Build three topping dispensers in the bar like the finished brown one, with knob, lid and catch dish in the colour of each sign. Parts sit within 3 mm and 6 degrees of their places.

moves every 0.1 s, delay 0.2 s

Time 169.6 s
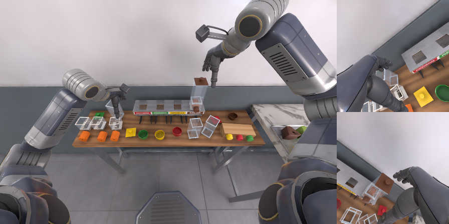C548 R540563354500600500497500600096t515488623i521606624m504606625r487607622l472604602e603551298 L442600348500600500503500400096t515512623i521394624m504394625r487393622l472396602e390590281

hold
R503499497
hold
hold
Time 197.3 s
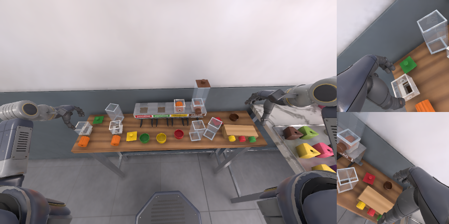C548 R591592332500600500497500600096t515488623i521606624m504606625r487607622l472604602e619587249 L376627346501600500501500400069t515496625i524411625m506411625r490460566l479461560e386604249

hold
hold
hold
hold
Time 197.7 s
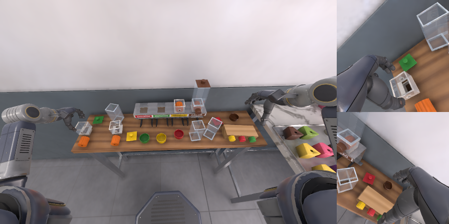C548 R591592332500600500497500600096t515488623i521606624m504606625r487607622l472604602e619587249 L376629346500600500502500400069t515496625i524411625m506411625r490460566l479461560e386605249

hold
L501499499
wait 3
L500506499
L500512498
L500515498
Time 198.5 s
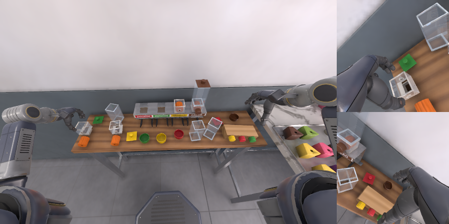C548 R591592332500600500497500600096t515488623i521606624m504606625r487607622l472604602e619587249 L376629346500600500502500400069t515496625i524411625m506411625r490460566l479461560e386605249

L500514499
L500511499
L500507499
L500503499
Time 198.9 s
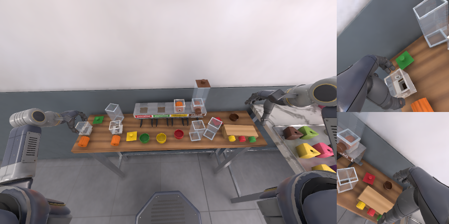C548 R591592332500600500497500600096t515488623i521606624m504606625r487607622l472604602e619587249 L376636346500600500502500400069t515496625i524411625m506411625r490460566l479461560e389608248

hold
hold
L500500499t500496500i500505500m500504500
Li500506500m500505500
L500501499t500496500i500506500m500505500
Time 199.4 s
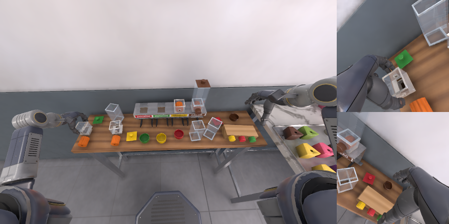C548 R591592332500600500497500600096t515488623i521606624m504606625r487607622l472604602e619587249 L376637346500600500502500400068t515495625i524413625m506412625r490460566l479461560e389608247

Lt500496500i500505500m500505500
L500501499t500496500i500505500m500505500
Lt500496500i500505500m500505500
L500501499t500496500i500505500m500505500
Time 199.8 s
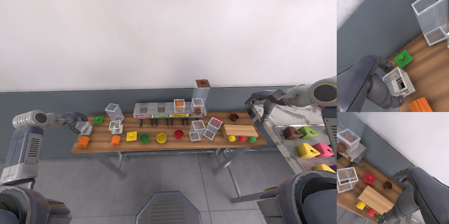C548 R591592332500600500497500600096t515488623i521606624m504606625r487607622l472604602e619587249 L376637346500600500502500400055t515490625i524420625m506419625r490460566l479461560e389609247

Lt500501500i500499500m500502500
Lt500492499i500502500m500503499l500500499
L501498499t501484498i499506499m500506498r500500497l501500497
L503489499t501478497i499510499m500509498e495494500
L507478500r500500497l501499497
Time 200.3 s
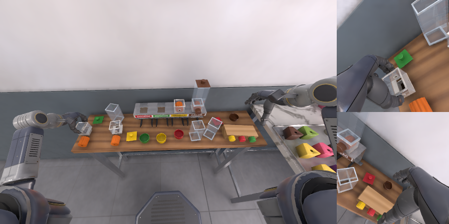C548 R591592332500600500497500600096t515488623i521606624m504606625r487607622l472604602e619587249 L376637346500600500502500400052t515488624i524421625m506421625r490460565l479461559e389609247

L521472501499500499500t501479497i499512498m499512497r500500497l501500497
L537470502499500498500r500500497l500500498
L546471503499500498500r500500497l500500498
L549473504498500498500e495491517
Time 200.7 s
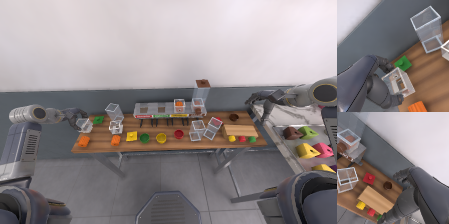C548 R591592332500600500497500600096t515488623i521606624m504606625r487607622l472604602e619587249 L385627346501600499501499400051t515488624i523422625m506422625r490460561l479461555e387606250

L550473504498500498500m500510498r500499497l500499498e494488522
L549474504498500498500e497488526
L549475505498500498500e499487529
L550477506498500498500r499499499l500499499e502486533
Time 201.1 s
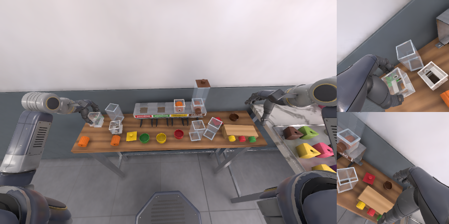C548 R591592332500600500497500600096t515488623i521606624m504606625r487607622l472604602e619587249 L407615348504600496502496400051t515488624i523422625m506422625r490459558l479460553e385601259

L551480508499500498500e505486536
L552482509499500498500e508485538
L552483510498500497500r500499499l500499499e512484540
L552484510e516484541
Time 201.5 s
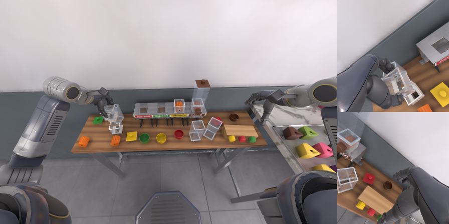C548 R591592332500600500497500600096t515488623i521606624m504606625r487607622l472604602e619587249 L429606351506600494502494400051t515488624i523422625m506422625r490459557l478459552e387595274

L552487509498500498500e520486539
L553491509498500498500e524487537
L554494509499500498500e528489534
L554497508499500498500e531490532
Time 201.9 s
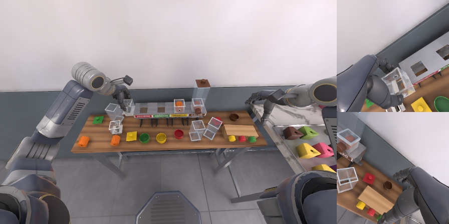C548 R591592332500600500497500600096t515488623i521606624m504606625r487607622l472604602e619587248 L453601355509599491502490400051t515488624i523422625m506422625r490458556l478458551e396588291

L553497510499500498500e533489530
L551495513499500498500e535487528
L546497514499500498500e534489523
L537502513499500498500e529493517
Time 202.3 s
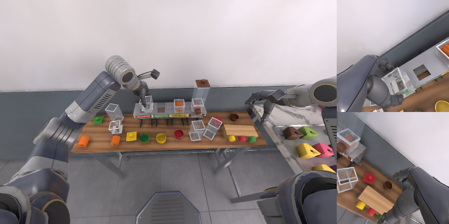C548 R591593332500600500497500600096t515488623i521606624m504606625r487607622l472604602e619587248 L476599360512599488501488401051t515488624i523422625m506422625r490458556l478458551e411583304

L522509508
L508514502500500499500
L500510499
L498503499
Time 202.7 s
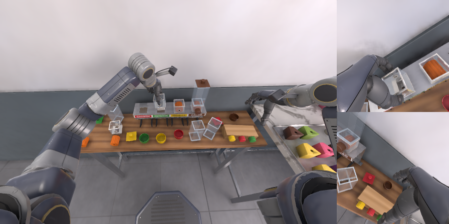C548 R591592332500600500497500600096t515488623i521606624m504606625r487607622l472604602e619587248 L487603364513598487501487401051t515488624i523422625m506422625r490458556l478458551e419583308

hold
hold
hold
hold
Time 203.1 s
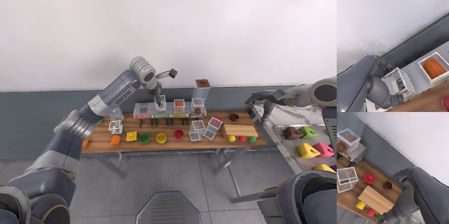C548 R591592332500600500497500600096t515488623i521606624m504606625r487607622l472604602e619587248 L488604364514598487501487401051t515488624i523422625m506422625r490458556l478458551e419583308

L498499499
L497499498
hold
hold
hold
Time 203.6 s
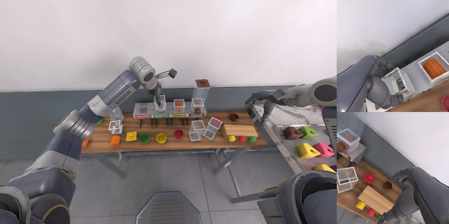C548 R591592332500600500497500600096t515488623i521606624m504606625r487607622l472604602e619587248 L487604364514598487501487401051t515488624i523422625m506422625r490458556l478458551e418583308

L499502501500499500500
L498504502499498500500
L496505503
L493505505
L494505503502500501500
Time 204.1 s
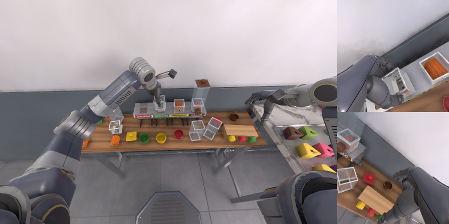C548 R591592332500600500497500600096t515488623i521606624m504606625r487607622l472604602e619587248 L487605365514598486503486401051t515488624i523422625m506422625r490458556l478458551e419584308

L499505499503500502500
L503506496505500505500
L506508494507500507500
L507509492508500508500
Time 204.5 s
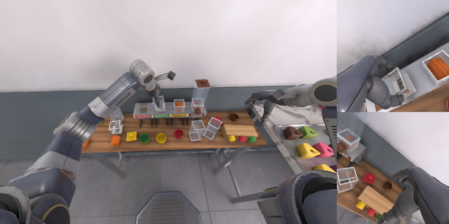C548 R591592332500600500497500600096t515488623i521606624m504606625r487607622l472604602e619587249 L486608366511599489503488401051t515488624i523423625m506423625r490458556l478458551e419585308

L506508493508500507500
L504504495505500504500
hold
hold
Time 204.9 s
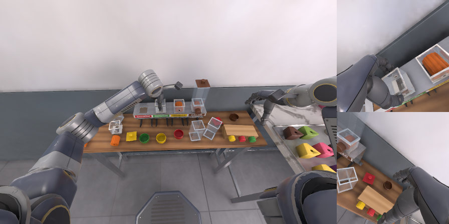C548 R591592332500600500497500600096t515488623i521606624m504606625r487607622l472604602e619587248 L488611363501600499503499400051t515488624i523423625m506423625r490458556l478458551e420586307

hold
L499500499t500483498i500508499m500507498r500499500
Lt500494500i500503500m500503500
L499501499t500501500i500499500m500499500r500501500
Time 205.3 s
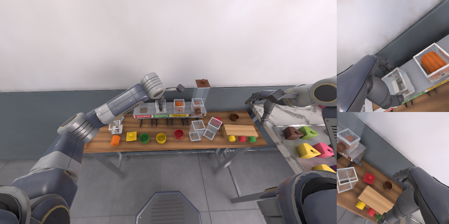C548 R591592332500600500497500600096t515488623i521606624m504606625r487607622l472604602e619587248 L489611363501600500503500400051t515488624i523423625m506422625r490458556l478458551e420586307

Lt500502500i500498500m500498500r500501500
Lt500503500i500497500m500497500
L499498498t500504500i500496500m500496500
L499489498t500506500i500493500m500492500r500500503l500502504e500492503
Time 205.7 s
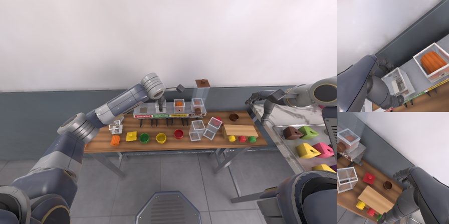C548 R591592332500600500497500600096t515488623i521606624m504606625r487607622l472604602e619587249 L489612363501600500503500400056t515491624i524420625m506420625r490458556l478458551e420586307

L498479499t500498500i500498500m500498500r500501504l500501503e500487505
L491476497r500501507l501502505e495487503
L480479494l500500503
L465487491t500498500r500500504l500500503
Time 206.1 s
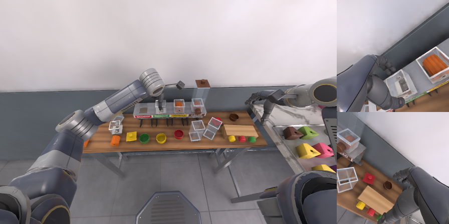C548 R591593332500600500497500600096t515488623i521606624m504606625r487607622l472604602e619587248 L487605363500600500503500400061t515492624i524416625m506416626r490459561l478460555e419582309

L454497487l500500502
L450505484t500499500r500500502
L450510483e464515468
L452514482l501500501e465515463
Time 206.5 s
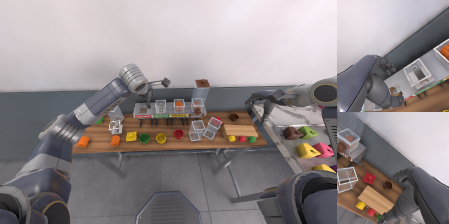C548 R591592332500600500497500600096t515488623i521606624m504606625r487607622l472604602e619587248 L469603358501600500503500400059t515490624i524417625m506417626r490459565l478460558e406586300

L453516481e470517460
L452515482e474518457
L452515483l500501501e478517455
L452514483e482515454
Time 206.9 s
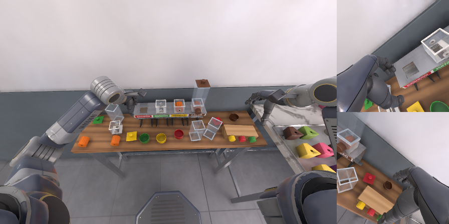C548 R591592332500600500497500600096t515488623i521606624m504606625r487607622l472604602e619587249 L448609351501600500503500400058t515490624i524417625m506417626r490459566l479460559e392593283

L452514482500501501500e486514453
L452514482e490513453
L452514482e495512454
L453514482e499511456
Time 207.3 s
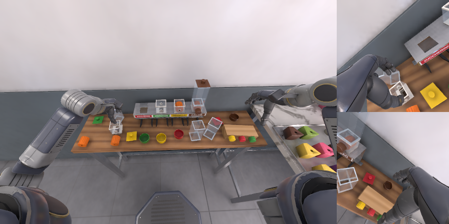C548 R591592332500600500497500600096t515488623i521606624m504606625r487607622l472604602e619587249 L427616344500600500502500400058t515490624i524417625m506417626r490459566l479461560e385600262

L453515482e501509459
L452516482e504508463
L452516483e505506467
L453514483e505503471
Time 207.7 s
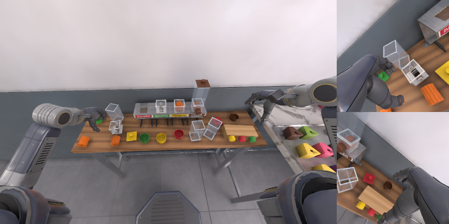C548 R591592332500600500497500600096t515488623i521606624m504606625r487607622l472604602e619587249 L407623337500600500503500400058t515490624i524417625m506417626r490459566l479461560e386605243

L453514482e504502475
L457515484
L464517486
L478518491
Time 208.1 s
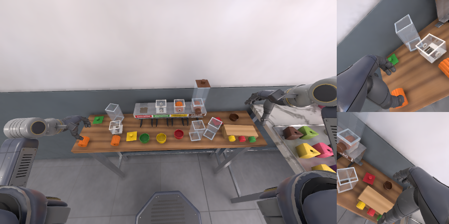C548 R591592332500600500497500600096t515488623i521606624m504606625r487607622l472604602e619587249 L386629330500600500503500400058t515490624i524417625m506417626r490459566l479461560e388606232

L491517496
L499511499
hold
hold
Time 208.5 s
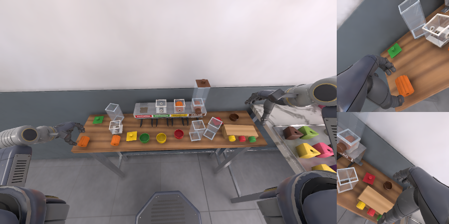C548 R591592332500600500497500600096t515488623i521606624m504606625r487607622l472604602e619587249 L380636328500600500502500400058t515490624i524417625m506417626r490459566l479461560e391609229

hold
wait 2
L501499499
hold
hold
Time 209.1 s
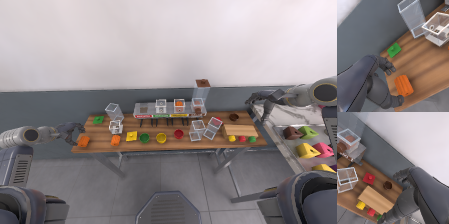C548 R591592332500600500497500600096t515488623i521606624m504606625r487607622l472604602e619587249 L381636328500600500503500400058t515490624i524417625m506417626r490459566l479461560e391609229

hold
L500504499
L500509499
L500511499
L500511499
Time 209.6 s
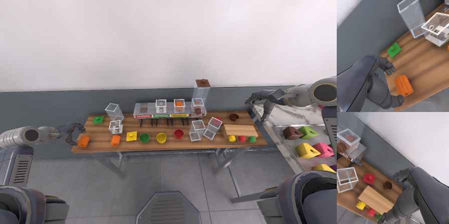C548 R591592332500600500497500600096t515488623i521606624m504606625r487607622l472604602e619587249 L381637328500600500503500400058t515490624i524417625m506417626r490459566l479461560e392610229

L500509500
L500505500
L500502499
hold
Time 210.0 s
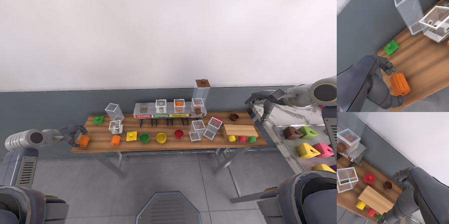C548 R591592332500600500497500600096t515488623i521606624m504606625r487607622l472604602e619587249 L381642328500600500503500400058t515490624i524417625m506417626r490459566l479461560e393611229

hold
hold
L500500499t500495500i500505500m500505500
hold
L500501499t500495500i500505500m500505500
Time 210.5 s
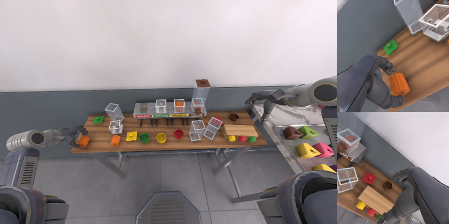C548 R591592332500600500497500600096t515488623i521606624m504606625r487607622l472604602e619587249 L381642328500600500503500400056t515489624i524418625m506418626r490459566l479461560e393611229

Lt500496500i500505500m500505500e498497499
L500501499t500496500i500505500m500506500
L499501499t500496500i500505500m500506500
Lt500499500i500499500m500501500
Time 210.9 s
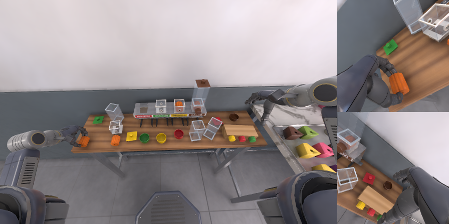C548 R591592332500600500497500600096t515488623i521606624m504606625r487607622l472604602e619587249 L381643328500600500503500400044t515484624i524425625m506425626r490459566l479461560e393611228

L500501499t500491499i500502500m500503499r500500499l500500499
Lt501483497i499506499m500507497r500500497l501500497
L500499499t501479496i499510498m500509497
L501490500r500500497l501499497
L505480501t501480496i499511498m499511497r500500497l501499497
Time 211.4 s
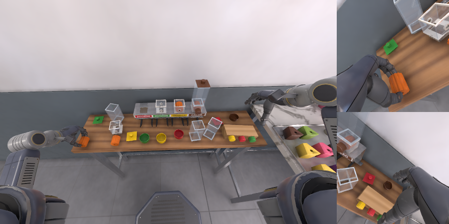C548 R591592332500600500497500600096t515488623i521606624m504606625r487607622l472604602e619587249 L381643328500600500503500400041t515482624i524426625m507426625r490459563l479461557e393611228

L519474505501500500500
L533473510502500500500i499510498r500500497l500500498
L542474513502500500500l500500498
L545476514502500500500t502479495r500499497l500500498e493497519
